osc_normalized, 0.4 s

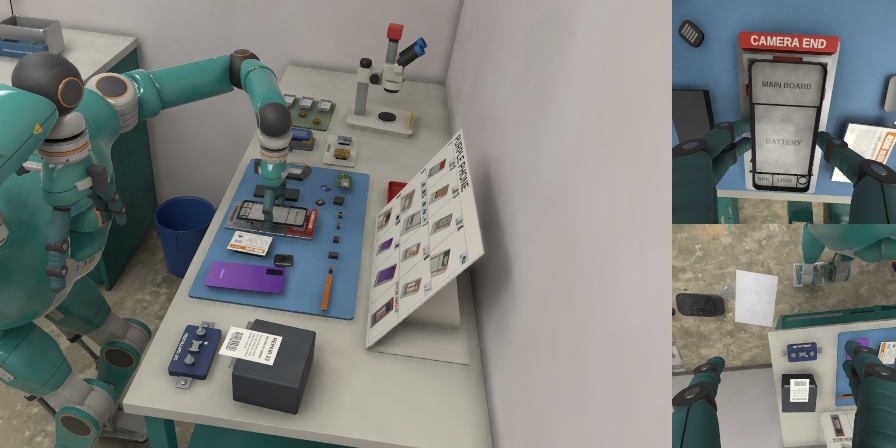R 308 -251 275, 0 0 -100, 0 100 0, 126, tips 0 -75 146, 12 74 147, -12 74 147. L 459 209 38, 0 2 -100, 4 -100 -2, 68, tips 0 43 145, 12 -42 147, -12 -42 147. Base. Camera 694 -777 782, -7 79 -60, 98 15 9

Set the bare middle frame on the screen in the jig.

[0.000, 0.000, 0.000, 0.000, 0.000, 0.000, -1.00, 0.000, 0.000, 0.000, 0.000, 0.000, 0.000, 0.000, 0.000, 0.000, 0.000, 0.000, 0.000, 0.000, 0.000, 0.000, -0.23, 0.000, 0.042, 0.001, 0.000, -0.033, -0.003, 0.000, -0.033, -0.003, 0.000, 0.000, 0.000]
